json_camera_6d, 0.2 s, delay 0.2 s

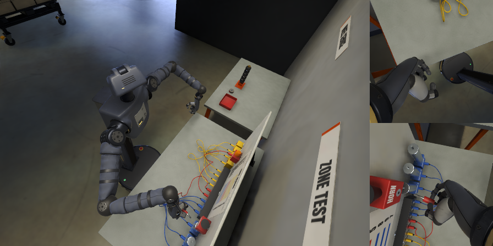R -2 478 945, 60 30 74, -57 81 14, 3, tips 20 34 106, 21 58 108, 6 45 63, -10 43 56, -22 42 51. L 27 -115 1509, -83 34 44, -51 -78 -37, 13, tips 17 -27 106, 17 -67 108, 7 -43 74, -10 -40 66, -22 -39 60. Base. Camera 1311, 11 -56 -82
{"right": {"position": [-0.002, 0.478, 0.945], "rotation": [0.555, 0.509, -0.658, -0.572, 0.808, 0.143], "gripper": 0.003, "thumb": [0.020, 0.034, 0.106], "index": [0.021, 0.058, 0.108], "middle": [0.006, 0.045, 0.063], "ring": [-0.010, 0.043, 0.056], "little": [-0.022, 0.042, 0.051]}, "left": {"position": [0.027, -0.115, 1.509], "rotation": [-0.217, 0.530, -0.820, -0.510, -0.778, -0.368], "gripper": 0.013, "thumb": [0.017, -0.027, 0.106], "index": [0.017, -0.067, 0.108], "middle": [0.007, -0.043, 0.074], "ring": [-0.010, -0.040, 0.066], "little": [-0.022, -0.039, 0.060]}, "base": [0.000, 0.000, 0.000]}

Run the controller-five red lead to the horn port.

{"right": {"position": [0.015, 0.489, 0.936], "rotation": [0.656, 0.499, -0.566, -0.522, 0.842, 0.136], "gripper": 0.000, "thumb": [0.021, 0.045, 0.101], "index": [0.021, 0.048, 0.102], "middle": [0.006, 0.044, 0.063], "ring": [-0.010, 0.042, 0.056], "little": [-0.021, 0.042, 0.051]}, "left": {"position": [0.027, -0.115, 1.509], "rotation": [-0.217, 0.530, -0.820, -0.510, -0.778, -0.368], "gripper": 0.014, "thumb": [0.017, -0.027, 0.107], "index": [0.017, -0.068, 0.108], "middle": [0.007, -0.043, 0.073], "ring": [-0.010, -0.041, 0.066], "little": [-0.021, -0.039, 0.060]}, "base": [0.000, 0.000, 0.000]}
